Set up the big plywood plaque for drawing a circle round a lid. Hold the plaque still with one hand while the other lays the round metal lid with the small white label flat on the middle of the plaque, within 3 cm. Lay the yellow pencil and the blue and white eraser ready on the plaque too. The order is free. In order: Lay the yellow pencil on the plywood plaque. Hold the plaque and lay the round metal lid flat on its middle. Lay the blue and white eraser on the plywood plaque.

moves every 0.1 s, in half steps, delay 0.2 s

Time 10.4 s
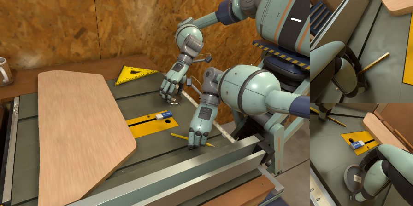C537 R528620423496600495436493423065t515506625i521586626m504587626r488581622e553579528 L540625366500600500538500593005t517465605i517434607m506457575r490460566e593553322

R501502501
hold
L501500499t500502500
Lt501500499i501504499m500500499r500500499
Lt501495497i501508497m500500497r500500497
L501500501t501491495i502511495m500500497
Lt501493497i502508496m500500497r500500497
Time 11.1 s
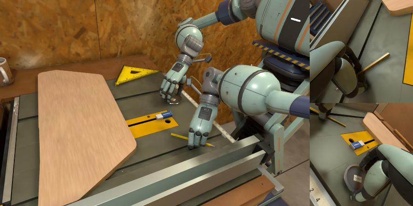C537 R528620423496600495436494423065t515507625i521586626m504587626r488580622e553579528 L540625365500600500537500593003t518464605i518436607m506457573r490460565e593553322

Li502508496m500500497r500500497
L502498509i501507497m500500497
R503500503 Lt500497499i501509496m500500497r500500497
L502500509500502500500m500500497
